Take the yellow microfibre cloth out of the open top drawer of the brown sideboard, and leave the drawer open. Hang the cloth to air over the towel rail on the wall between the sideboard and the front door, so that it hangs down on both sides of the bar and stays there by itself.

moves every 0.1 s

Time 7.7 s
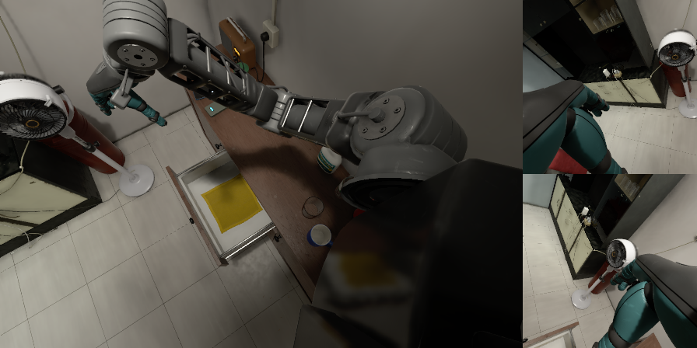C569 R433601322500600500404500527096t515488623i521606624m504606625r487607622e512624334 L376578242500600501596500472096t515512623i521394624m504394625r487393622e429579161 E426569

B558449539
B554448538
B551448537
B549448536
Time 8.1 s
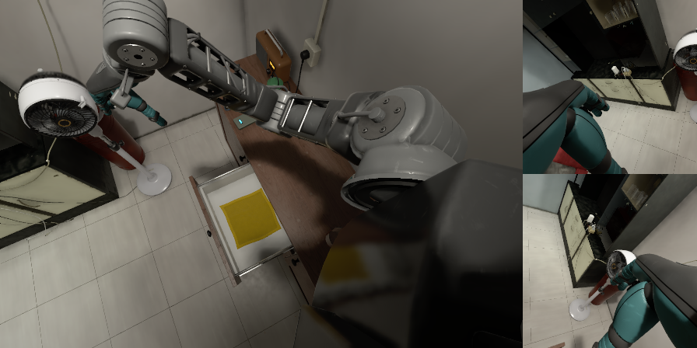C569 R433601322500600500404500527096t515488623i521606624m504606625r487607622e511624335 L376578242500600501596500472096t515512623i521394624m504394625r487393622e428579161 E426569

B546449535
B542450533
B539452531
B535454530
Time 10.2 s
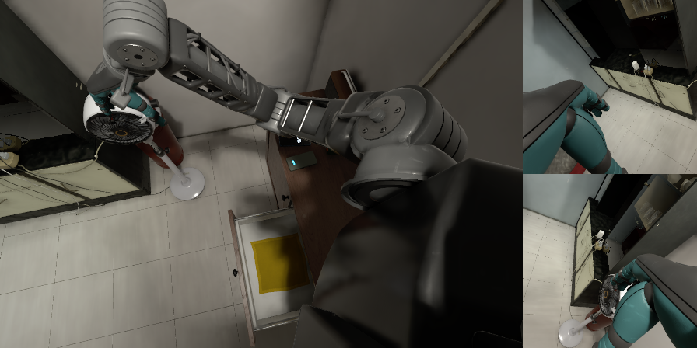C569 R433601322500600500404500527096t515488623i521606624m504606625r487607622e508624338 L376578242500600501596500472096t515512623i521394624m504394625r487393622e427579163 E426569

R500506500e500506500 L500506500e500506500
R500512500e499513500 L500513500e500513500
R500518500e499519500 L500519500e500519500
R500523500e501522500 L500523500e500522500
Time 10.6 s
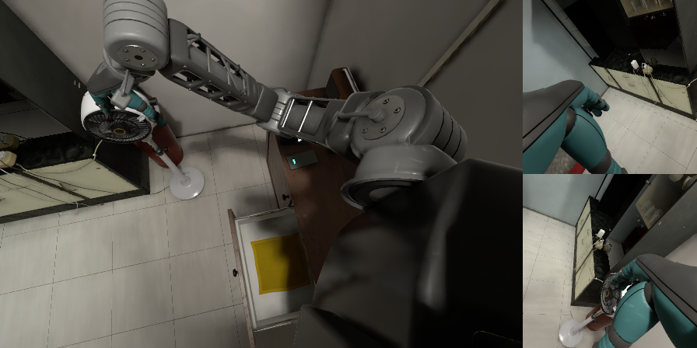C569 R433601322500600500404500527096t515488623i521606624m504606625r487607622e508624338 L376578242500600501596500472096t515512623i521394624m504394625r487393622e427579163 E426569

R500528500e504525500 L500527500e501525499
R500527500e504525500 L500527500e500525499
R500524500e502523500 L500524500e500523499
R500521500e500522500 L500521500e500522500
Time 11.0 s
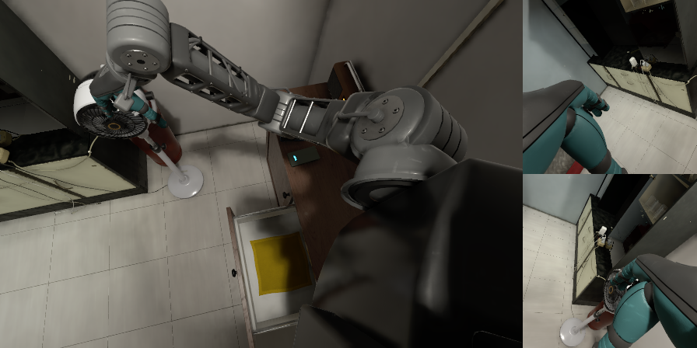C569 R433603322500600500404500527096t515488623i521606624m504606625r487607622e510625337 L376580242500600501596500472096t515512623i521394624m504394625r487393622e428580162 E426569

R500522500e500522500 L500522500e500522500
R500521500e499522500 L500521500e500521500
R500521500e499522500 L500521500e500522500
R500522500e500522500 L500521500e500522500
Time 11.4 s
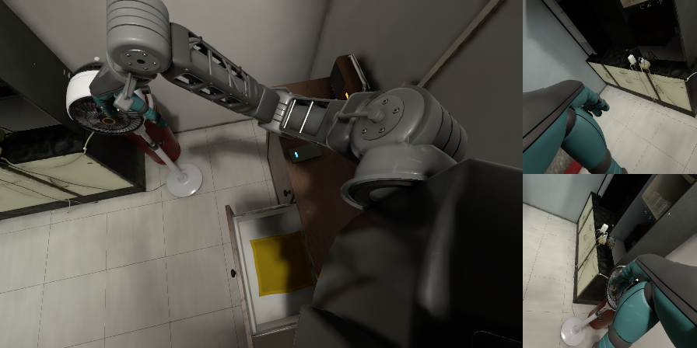C569 R433603322500600500404499527096t515488623i521606624m504606625r487607622e509625337 L376579242500600501596500472096t515512623i521394624m504394625r487393622e428580162 E426569

R500521500e499521500 L500521500e500522500
R500523500e500522500 L500523500e500522500
R500522500e500523500 L500523500e500523500
R500522500e500522500 L500522500e500522500
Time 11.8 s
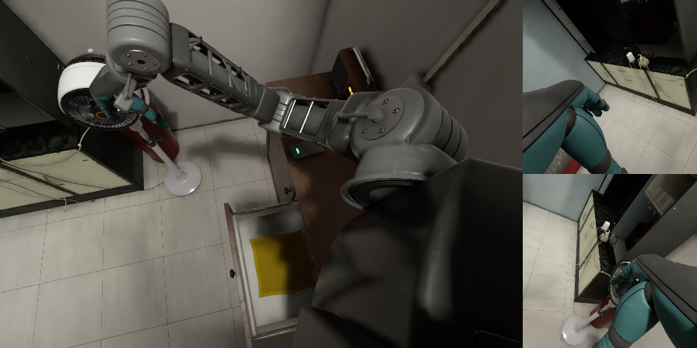C569 R433603322500600500404500527096t515488623i521606624m504606625r487607622e510625337 L376580242500600500596500472096t515512623i521394624m504394625r487393622e428580162 E426569

R500521500e499521500 L500520500e500521500
R500522500e500522500 L500521500e500522500
R500523500e500522500 L500523500e500523500
R500521500e499522500 L500522500e500522500
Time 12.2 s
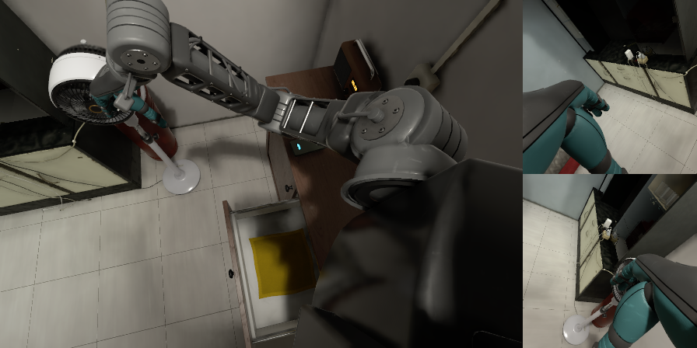C569 R433603322500600500404500527096t515488623i521606624m504606625r487607622e509625337 L376579242500600501596500472096t515512623i521394624m504394625r487393622e427580162 E426569

R500518500e497520500 L500518500e500520501
R500512500e495516500 L500512500e499515502
R500506500e496508500 L500506500
hold
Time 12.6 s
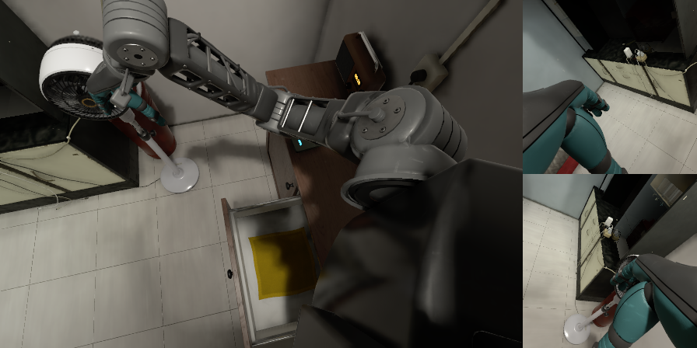C569 R433601322500600500404500527096t515488623i521606624m504606625r487607622e508624338 L376577242500600500596500472096t515512623i521394624m504394625r487393622e427578163 E426569

hold
hold
hold
L504504501500501500500
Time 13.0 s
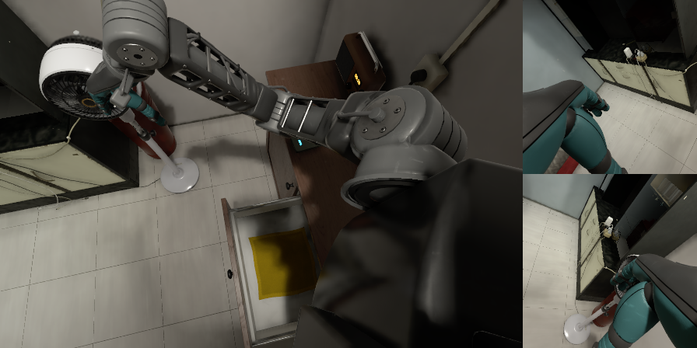C569 R433601322500600500404500527096t515488623i521606624m504606625r487607622e508624337 L376578242500600501596500472096t515512623i521394624m504394625r487393622e427579163 E426569

L509508502500502500500t500499500i500501500r500501500
L517516504500504500500t500494502i500503501m500502500
L525523507499506501500t500498501m500503500r500503500
L533530509499509501500
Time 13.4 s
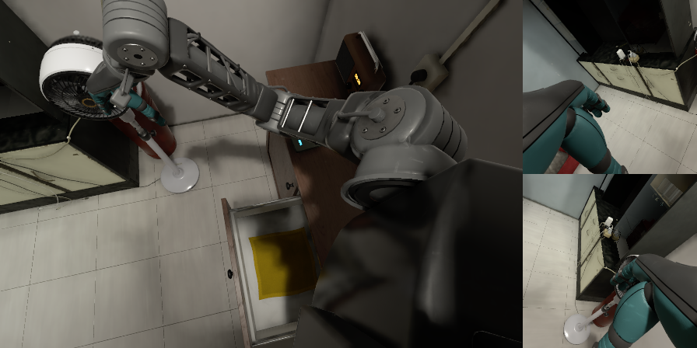C569 R433601322500600500404500527096t515488623i521606624m504606625r487607622e508624338 L384585244499600500594501465096t515509624i521397625m504396625r488396622e428583161 E426569

L539534511499510500500t500499500i500502500m500500501r500503500
L542537511499510500500t500494501i500504501m500501500
L542538511499511501500t500497501i500502500m500504500r500503500
L542538511499511501500t500491502i500505501m500502500
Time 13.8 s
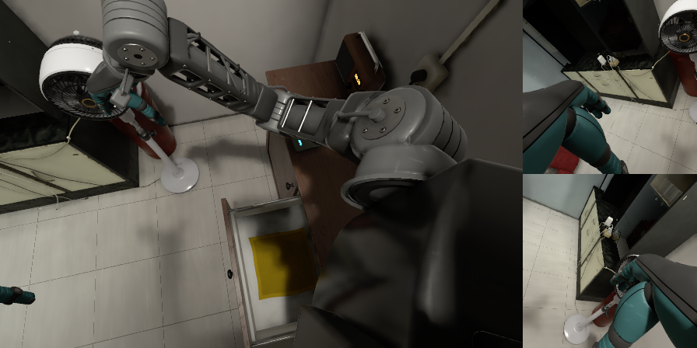C569 R433601322500600500404500527096t515488623i521606624m504606625r487607622e508624337 L401600248498600499587501452090t515505625i521401626m504399625r488399622e431593157 E426569

L542538511499511500500t500499500i500501500m500504500r500503500
L543537512499511500500t500496501i500503501m500502500e509519494
L542537511499510500500t500485501i500509501m500506500r500503500e509518494
L542537511499510500500t500499500i500501500m500501500e509518497
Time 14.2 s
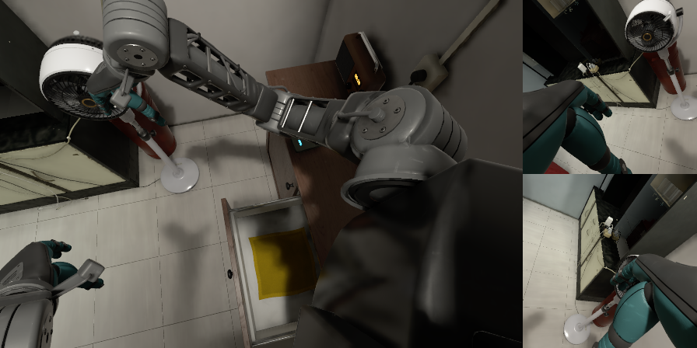C569 R433601322500600500404500527096t515488623i521606624m504606625r487607622e508624338 L419615252497600498579501439073t515494627i521408627m504403626r488402622e435602154 E426569

L542538511499511500500t500490500i500504500m500504500r500503500
L543538511500511501500t500509498i500495499m500501500
L542537511500511501500t500496500i500503500m500504500r500503500
L542537511499511500500t500507498i500500499m500502500
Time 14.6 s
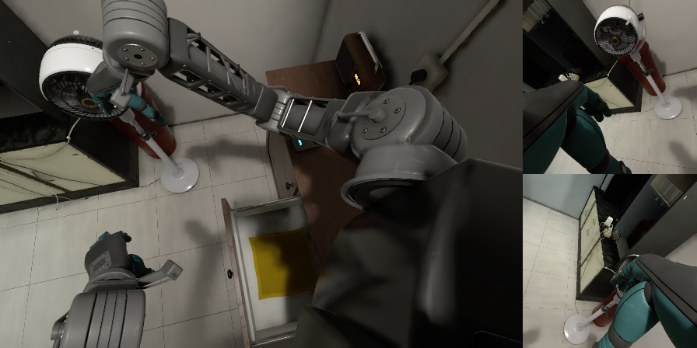C569 R433601322500600500404500527096t515488623i521606624m504606625r487607622e508624338 L436630257495600498569502428073t515495626i521407626m504406626r488405621e440610154 E426569

L542537511499511500500t500498500i500501500m500502500r500503500
L543538511499510500500t500485499i500508500m500506499
L543538511499510501500t500500499i500502499m500503500r500503500
L542537511499511501500e510515507
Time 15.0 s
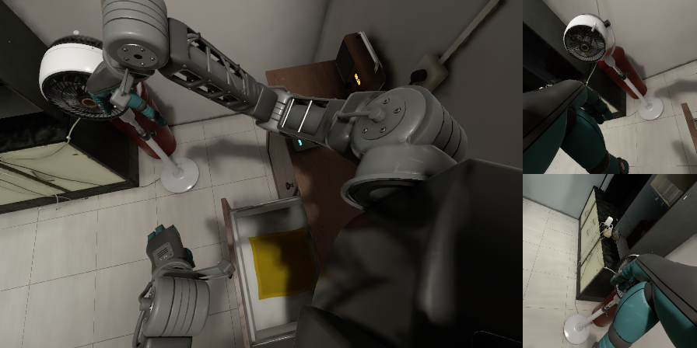C569 R433601322500600500404500527096t515488623i521606624m504606625r487607622e508624338 L454645261493600497558501418065t515491625i521412626m504410625r488408621e445618156 E426569

L542537511500511501500t500507499i500499499m500501500r500503500e510514508
L542538511500510500500i500501500
L543538511499510500500m499500500r500503500
L542537511499511500500t500492500i500505500m500502500
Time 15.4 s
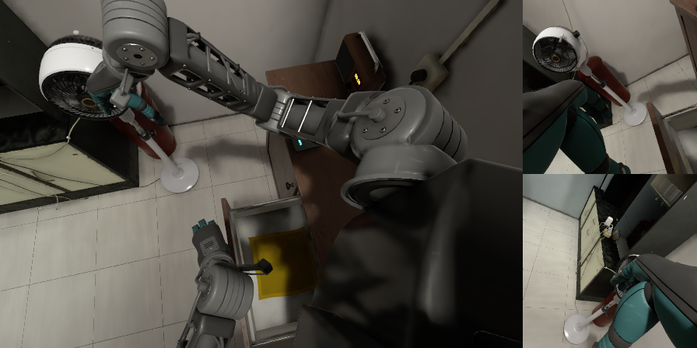C569 R433601322500600500404500527096t515488623i521606624m504606625r487607622e508624338 L471661265492600497545501411069t515495624i521412625m504411625r488412621e450624160 E426569

L541538511499511501500t500496500i500504500m500504500r500503500
L538541510500510501500t500489500i500506500
L537543509500509501500t500499500i500502500m500504500r500503500e515513511
L532546508499509500500t500495500i500504500m500502500e514512510
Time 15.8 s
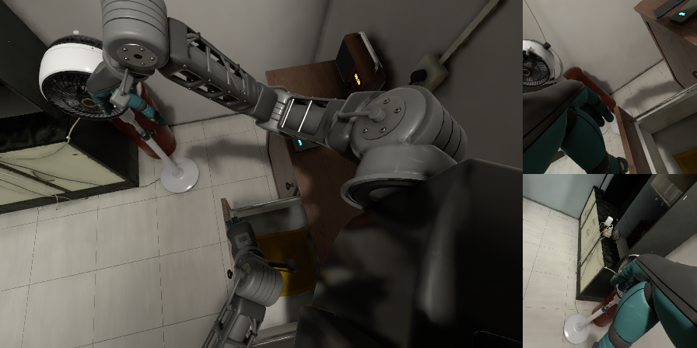C569 R433601322500600500404500527096t515488623i521606624m504606625r487607622e508624338 L487678269490599498532501405055t515487624i521418625m504416625r488415621e456631165 E426569

L527549507499508500500t500501500i500501500m500500501r500504500e515512509
L522552506500506500500t500501500m500502500e516512506
L518554504500505500500t500501500i500501500m500504500r500503500e516511506
L511556503500504500500t500495500i500503500m500502500e515510505
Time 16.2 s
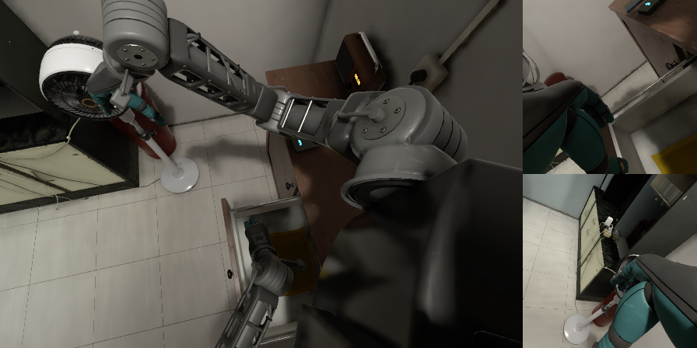C569 R433601322500600500404500527096t515488623i521606624m504606625r487607622e508624337 L496699272490599497523500403053t515487624i521419625m504418625r488418621e463636168 E426569

L506557501500503500500t500498500i500502500m500503500r500502500e515510505
L501557500t500492499i500505500m500503499e515509505
L497556499500501500500t499500500i500502500m500504500r500503500e516509507
L495556499t500495500i500504500m500502500e518509509
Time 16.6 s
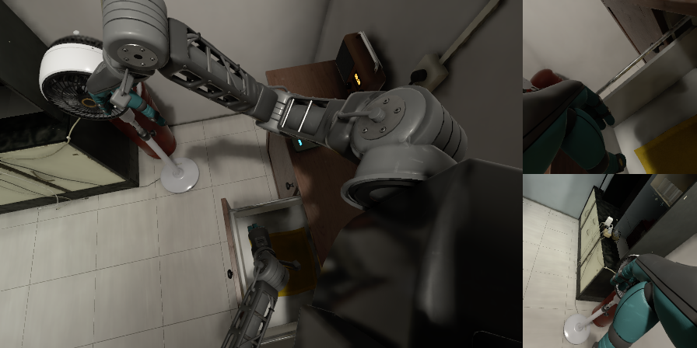C569 R433601322500600500404500527096t515488623i521606624m504606625r487607622e508624338 L496723272490599497521500402044t515482624i521423625m504422625r488421621e469640171 E426569

L494557499t500501500i501500500m500499500r500503500e519509511
L494556499501500500500t500501500i501500500m500501500e522509515
L494555499t500501500i500501500m500501500r500502500e524509518
L494548499i499501500m500503500
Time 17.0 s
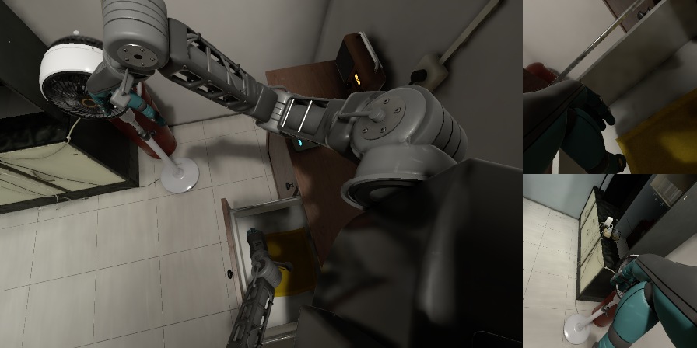C569 R433601322500600500404500527096t515488623i521606624m504606625r487607622e508624338 L494745271490599498521500402043t515482624i521425625m504423625r488424622e478643177 E426569

L495541499i499500500m499500500
R500500500 L496528499t500495500i500502500m500501500
L497518499t500500501i501500500m500501500
L498508499t500501500
